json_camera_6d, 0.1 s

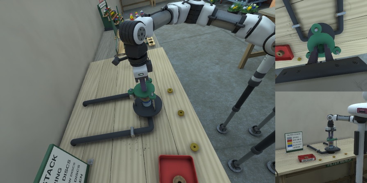R 26 -23 527, 18 69 70, -8 -70 71, 21. Base. Camera 534, -19 -69 -70
{"arm": {"position": [0.026, -0.023, 0.527], "rotation": [-0.980, 0.183, 0.073, -0.077, -0.700, 0.710], "gripper": 0.021}, "base": [0.000, 0.000, 0.000]}

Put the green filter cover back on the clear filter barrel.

{"arm": {"position": [0.026, -0.022, 0.528], "rotation": [-0.980, 0.183, 0.073, -0.077, -0.700, 0.710], "gripper": 0.037}, "base": [0.000, 0.000, 0.000]}
